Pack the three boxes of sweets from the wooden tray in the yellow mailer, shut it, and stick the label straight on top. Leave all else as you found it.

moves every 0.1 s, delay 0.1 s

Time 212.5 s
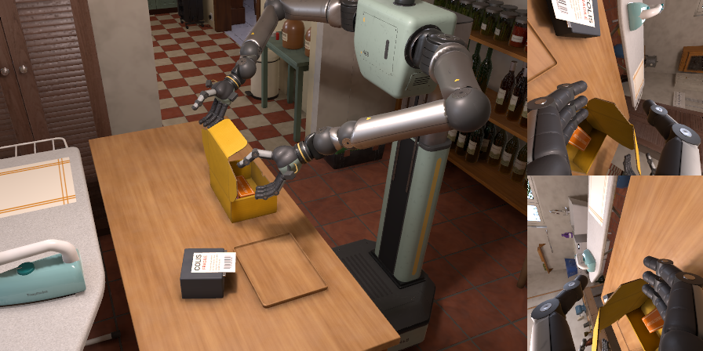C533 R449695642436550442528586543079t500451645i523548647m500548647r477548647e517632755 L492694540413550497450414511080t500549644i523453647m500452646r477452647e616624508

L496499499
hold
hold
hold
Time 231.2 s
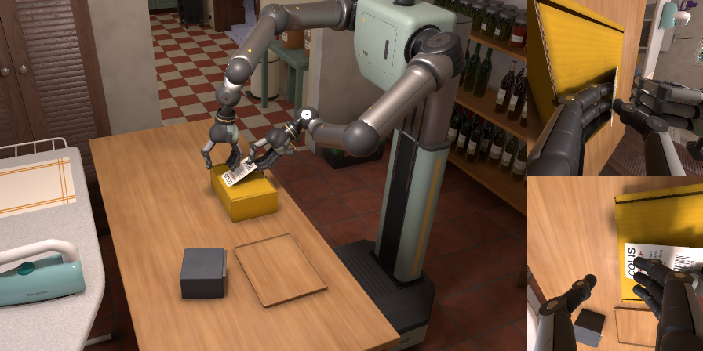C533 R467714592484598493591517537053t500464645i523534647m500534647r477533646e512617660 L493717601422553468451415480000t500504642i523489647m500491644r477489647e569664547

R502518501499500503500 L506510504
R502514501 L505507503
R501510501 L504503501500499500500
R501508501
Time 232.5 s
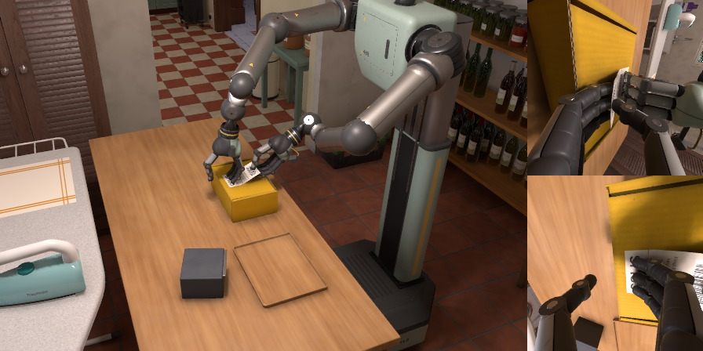C533 R468724592480598492591521536051t500464645i523532646m500533646r477533646e511624659 L495723602422553467451415479000t500503642i523489647m500490644r477489647e568665549

Lt500505500m500501500
L500499501t500504499m500501500
Ri500505502m500503502r500504502 L500499501t500504499i500497499m500499500r500497499
Rm500504502 Lt500506501i500497500m500499500
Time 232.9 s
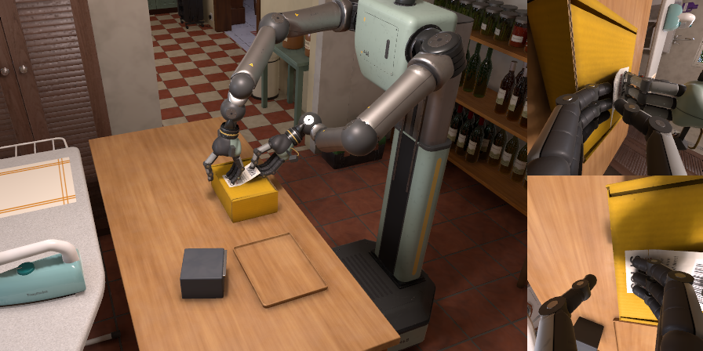C533 R468724592480598492591521536051t500464645i523533646m500533646r477533646e512624659 L495722602422553467451415479000t500508642i523486647m500491644r477486647e568665549

Rr500504501 Lt500508502i500498500r500498500
Lt500508502
Ri500505501m500504501 Lt500508502
Lt500508501
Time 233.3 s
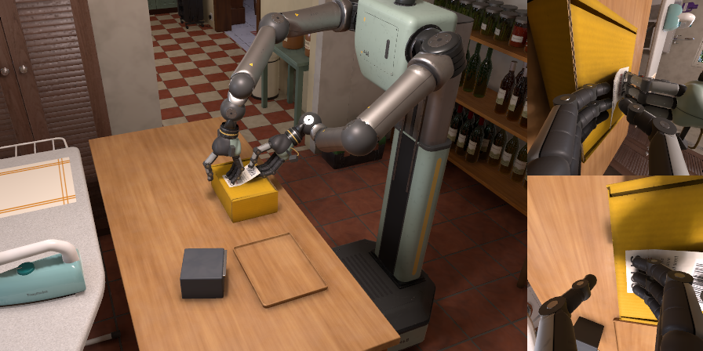C533 R468724592480598492591521536052t500464645i523533646m500533647r477533647e511624659 L495722602422553467451415479008t500515643i523484647m500490644r477484647e568665549

Ri500506501r500505500 Lt500508501
Rm500504501 Lt500507501
Rr500505501 Lt500506501
Ri500506502r500504501 Lt500504500
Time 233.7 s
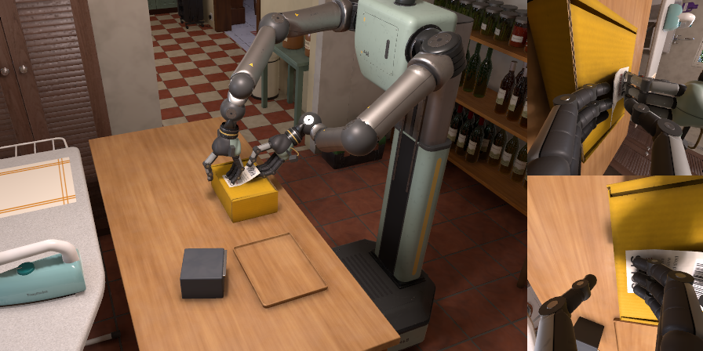C533 R468724592480598492591521536052t500464645i523533646m500534646r477534646e512624659 L495722602422553467451415479017t500524645i523484647m500490644r477484647e568665549

Lt500502500
hold
L500500500
hold
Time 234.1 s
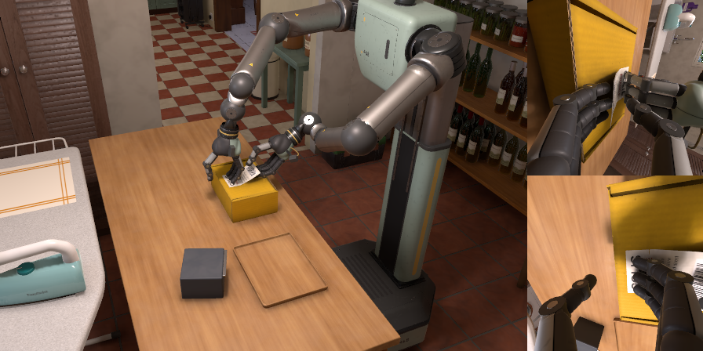C533 R468724592480598492591521536052t500464645i523533646m500534646r477534646e512624659 L495722602422553467451415479018t500526645i523484647m500490644r477484647e568665549

Ri500507502m500504502
L500500500
hold
hold
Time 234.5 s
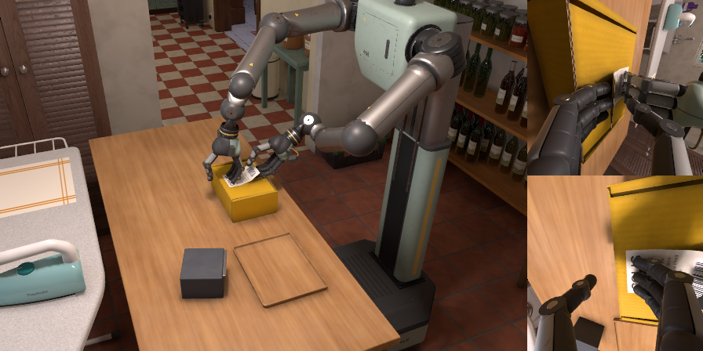C533 R468724592480598492591521536052t500464645i523533647m500534647r477535647e512624659 L495723602422553467451415480018t500526645i523484647m500490644r477484647e568665549

Rm500505501
Rr500503501 L501500501
R501508502
L502499501
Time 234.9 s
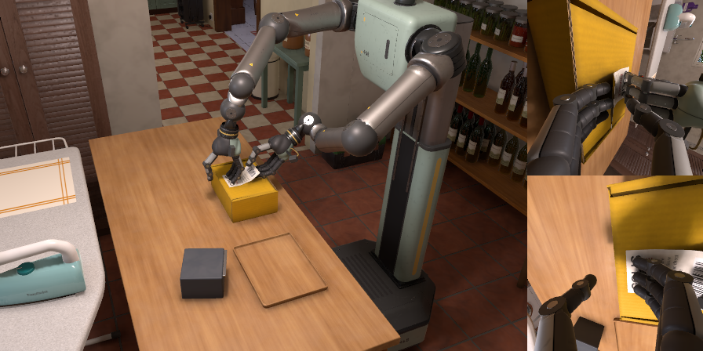C533 R468724592480598492591521536052t500464645i523534647m500534647r477535647e512624659 L495723602422553467451415479018t500526645i523484647m500490644r477484647e568665549

Ri500507501
L502500501
Rr500502500 L503500502
Ri500507501
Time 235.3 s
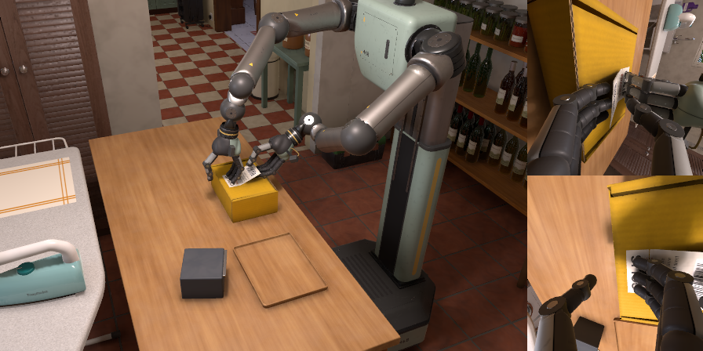C533 R468724592480598492591521536053t500464645i523534647m500534647r477535647e511624659 L496723602422553467451415479019t500526645i523484647m500489645r477484647e567664549

Ri500507501 L503499502i500499500
Rr500501500
L503499502m500501499
L503500502
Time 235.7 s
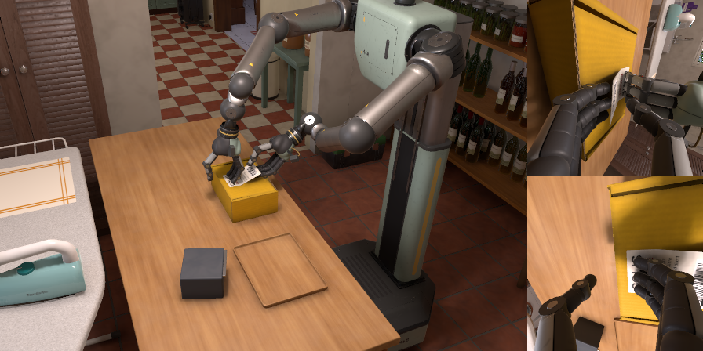C533 R468724592480598492591521536053t500464645i523534647m500535647r477536647e511624659 L496723602422553467451415480020t500526645i523484647m500488645r477484647e566663550

Rm500503500r500500501 L503500502
L504499502r500499500
Rr500499500 L504499502i500498500
L504500502i500497501
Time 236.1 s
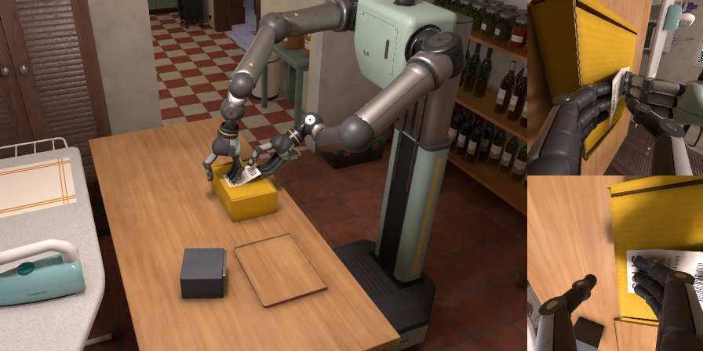C533 R468724592480598492591521536053t500464645i523534646m500535646r477535647e511624659 L497723602422553467451415480020t500526645i523485646m500488645r477484647e566663550

L504500502i500496501
L503500502i500495501r500498500
Rm500503501r500499501 L503500502i500495501r500497500
Lr500496500
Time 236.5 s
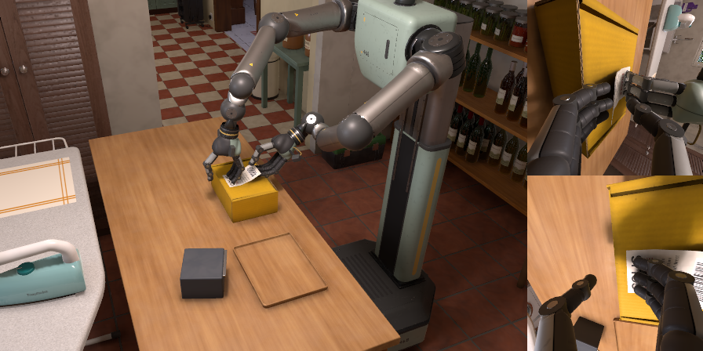C533 R468724592480598492591521536053t500464645i523534646m500535646r477535646e511624659 L498722603422553467451415480019t500526645i523484647m500489644r477484646e565661550

L502500501
Rr500498501 L503501501
L503501501e499503503
Rm500502502
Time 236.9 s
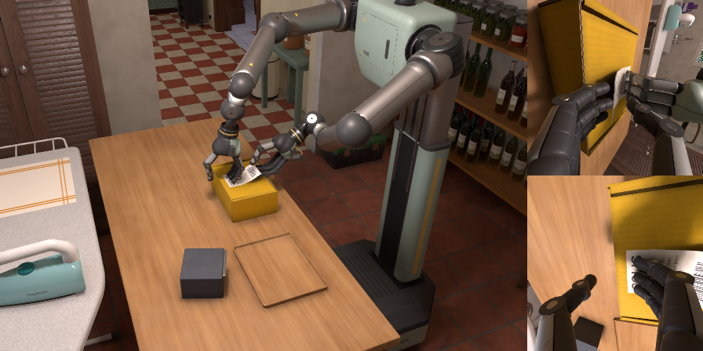C533 R468724592480598492591521536053t500464645i523534646m500534646r477535647e511624660 L498722603422553467451415479019t500526645i523483647m500489644r477483646e564660551

Rm500502502 L502501502
Rm500502501
Rr500498500 L502501501
L502501501
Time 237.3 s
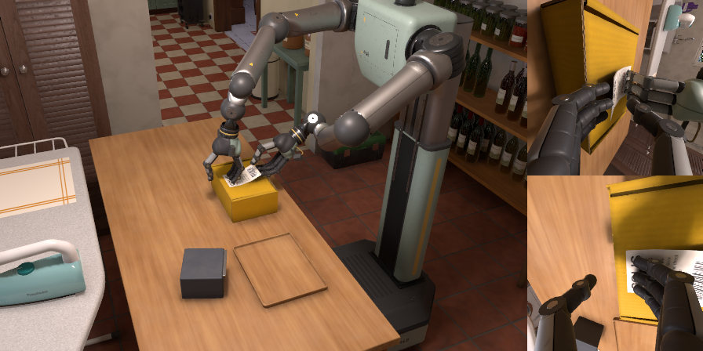C533 R468724592480598492591521536052t500464645i523534647m500534647r477534647e511624660 L499722603422553467451415480019t500526645i523483647m500489644r477483646e563660552

Rm500503501
hold
Li500503500r500503501
Li500505499
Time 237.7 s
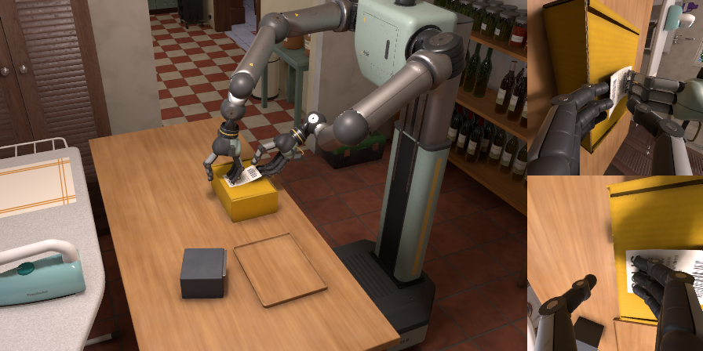C533 R468724592480598492591521536052t500464645i523534646m500534647r477533647e511624659 L499722604422553467451415479019t500526645i523482647m500489644r477482646e562659552

L501500500
Ri500506502 Li500503499r500503500
L501499501i500499500r500501500
Rr500500499 L502499502r500499499
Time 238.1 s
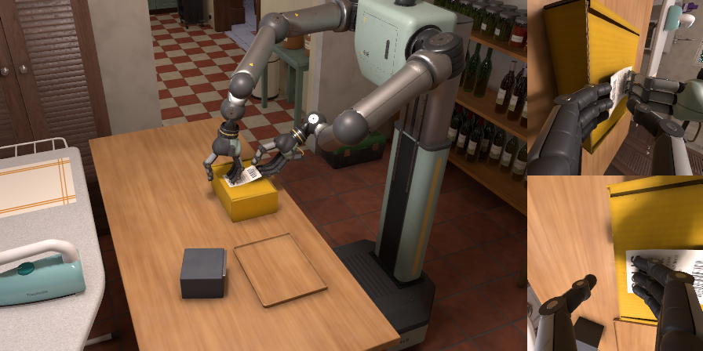C533 R468724592480598492591521536052t500464645i523534647m500534647r477533647e511624659 L500723603422553467451415479019t500526645i523486646m500489644r477485647e562659552

hold
Rr500501500 Lt500501500
R500500501500500500500 Li500499500r500499500
hold
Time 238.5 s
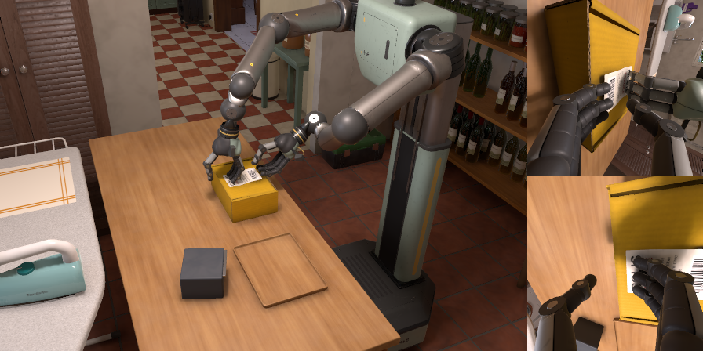C533 R468724592480598493591521536052t500464645i523534647m500534647r477533646e512624659 L500722604422553467451415480019t500526645i523485646m500489644r477484646e561658553

Rm500501500
Rm500499499
Ri500503500
Ri500502500m500498499
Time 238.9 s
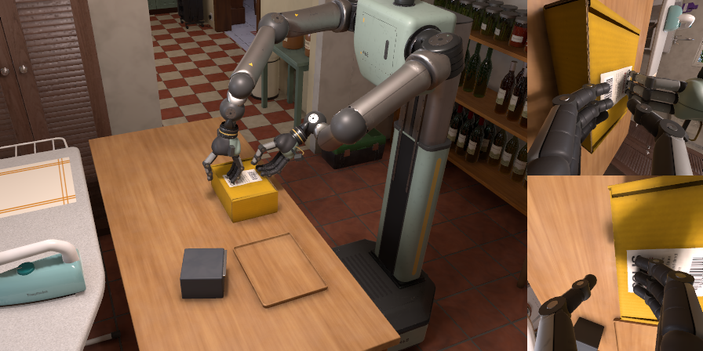C533 R467724592481598493591521536054t500464645i523536648m500535647r477534647e512624659 L500722604422553467451415479020t500526645i523484646m500489644r477484646e561658553

R502504501499500501500 L502500501
R502508501498500502500i500502500 L503500501
R502509500i500502500
R501509500498499501500i500502501 L502500501e505503494
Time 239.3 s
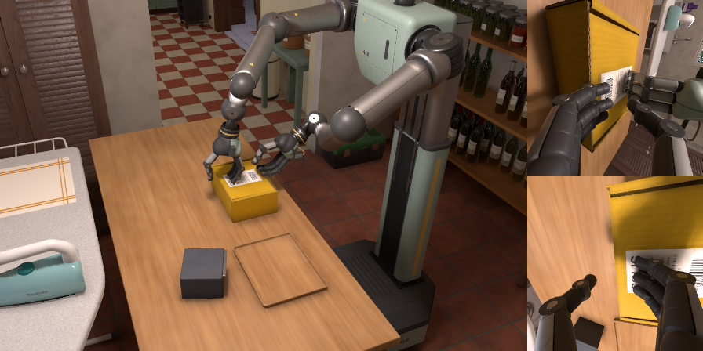C533 R468724592479597492591522536052t500464645i523535646m500533646r477533646e511624660 L500722604422553467451415480020t500526645i523484646m500489644r477484646e561657553

hold
Rm500501501r500502501
Rm500502501
Ri500503502
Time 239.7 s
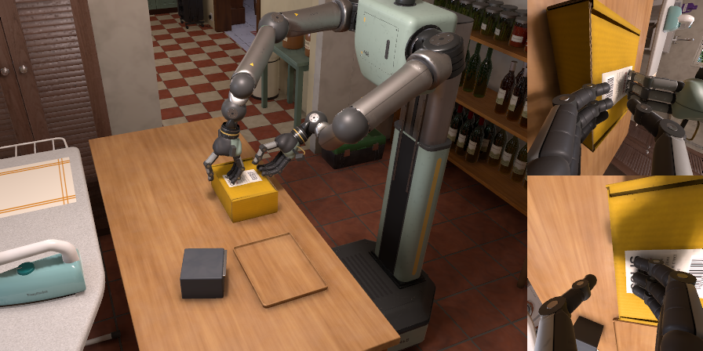C533 R468724592480598492590522537051t500464645i523534645m500533646r477532646e511624660 L500722604422553467451415479020t500526645i523484646m500489644r477484646e562658552

Rr500503501 Lt500499500i500498500m500493502r500498500
R500507500i500503503r500504501 L502500501t500496500
Rm500503502 Lt500495500m500493502
R500507500i500502503 L503499502t500495500
Rm500503501r500504500 L506498503t500499500m500499501
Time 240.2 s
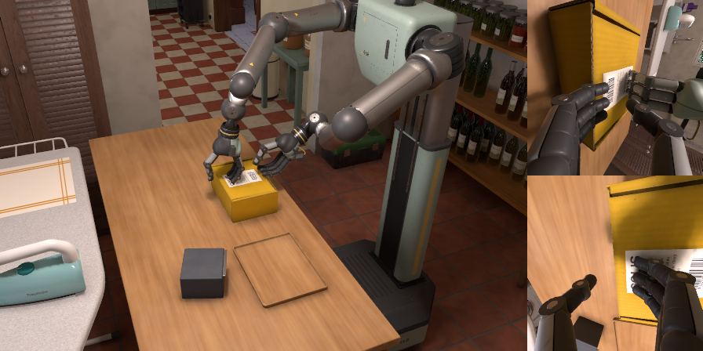C533 R468724592480598492590522537052t500464645i523535646m500533647r477533647e511624660 L501723604422553467451415480023t500523645i523482646m500483646r477482646e561657552

L508498504t500497499i500502500m500502500r500502500
L510497504t500498500i500500501m500499500r500500501
R500505500 L512496503i500501500m500501500r500501500e495488500
R501502500r500501500 L514495502i500499500m500498500r500499500e497488498
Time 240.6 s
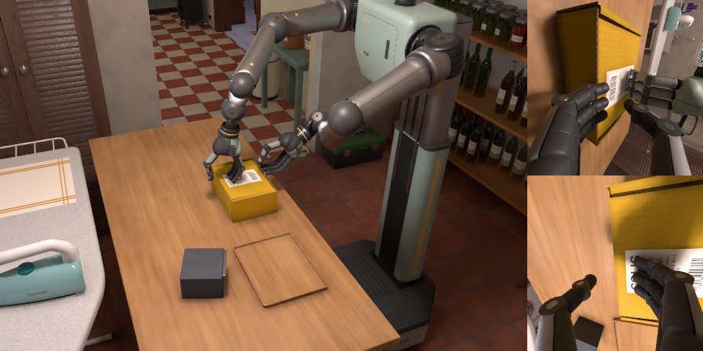C533 R468724592480598492590522537051t500464645i523535647m500533647r477536647e511624660 L504722605422553467452415480020t500521644i523483647m500483646r477483647e558652554

R506501502m500503500r500499500 L513494495m500499500e501489493
R515501506r500498500 L512494488e506490485
R521501509m500501500 L511494481e511490477
R524502510i500505501m500501500 L511493477e516490473
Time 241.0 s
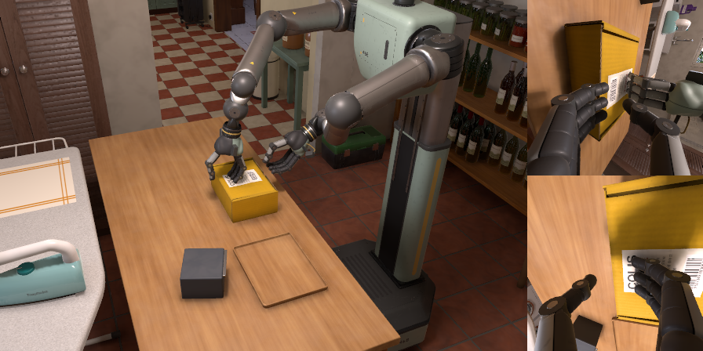C533 R471724593479597491590523537053t500464645i523531648m500535647r477535647e509622664 L509719602422553467451415480021t500520645i523482647m500482646r477482647e558644549

R518505508i500506500r500499500 L510493474e519490470
R511510504i500507500 L509494472e522490468
R505511502i500509500m500502500 L509495470e525489468
R504510502i500511501 L509495469e527488469
